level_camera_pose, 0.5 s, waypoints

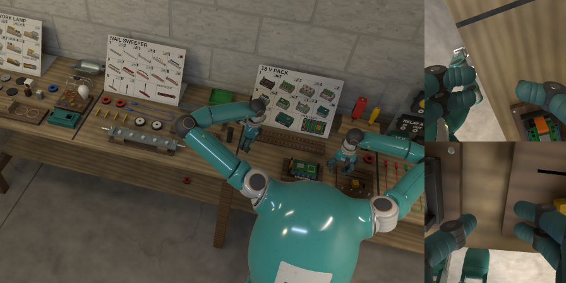R 653 1397 1045, 1 100 0, 100 -1 -7, 35, tips 0 -26 146, 12 25 147, -12 25 147. L 242 1313 1102, 0 100 0, 57 0 82, 33, tips 0 26 129, 12 -24 131, -12 -24 131. Base. Camera 1485, 5 76 65, 100 -6 0
R663849511501600500600499493035t500500500i500500500m500500500 L561828525500600500557500582033t500500500i500500500m500500500 B500500500

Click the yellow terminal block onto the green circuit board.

R687853505500600500600500499035 L561828525500600500557500582034
